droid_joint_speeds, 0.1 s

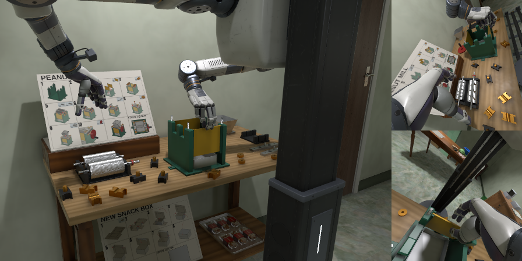R joints 58 14 -88 84 99 -94 -105, 345 -6 955, -9 -3 -100, -99 8 8, 21, tips 15 29 124, 24 65 125, 6 65 125, -10 41 61, -22 40 54. L joints 76 92 -100 110 114 -40 -55, 409 391 1048, 0 0 -100, -57 82 0, 96, tips 15 12 123, 21 -106 124, 4 -106 125, -13 -107 122, -28 -104 102. Torso joints 876. Base. Camera -586 644 1261, 81 -52 -28, -54 -84 1

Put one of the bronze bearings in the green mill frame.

[-0.15, 0.50, 0.27, 0.63, -0.06, 0.58, 0.89, 0.55, 0.000, 0.000, 0.000, 0.000, 0.000, 0.000, 0.000, 0.000, 0.000, 0.000, 0.000, 0.000, -0.001, 0.005, 0.012, 0.00, 0.00, 0.00, 0.00, 0.01, 0.00, -0.01, 0.00, 0.000, 0.000, 0.000, 0.000, 0.000, 0.000, 0.000, 0.000, 0.000, 0.000, 0.000, 0.000, 0.000, 0.000, 0.000, 0.000, 0.000, 0.000, 0.00]
